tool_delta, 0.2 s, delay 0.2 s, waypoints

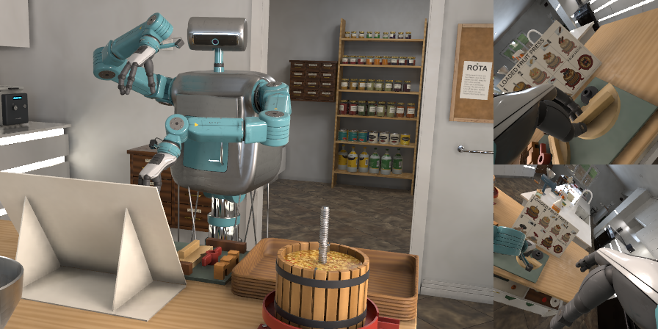R -324 83 1700, 0 100 0, -54 0 -84, 96, tips 15 -12 123, 21 106 124, 4 106 125. L -252 378 1480, 0 100 0, 44 0 90, 8, tips 15 -35 124, 23 -58 125, 6 -58 125. Base. Camera 506, 0 18 98, 100 -3 0

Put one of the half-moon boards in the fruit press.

R500500499500500500500 L500500499500500500492t502480492i498511496m499511495 B497639382
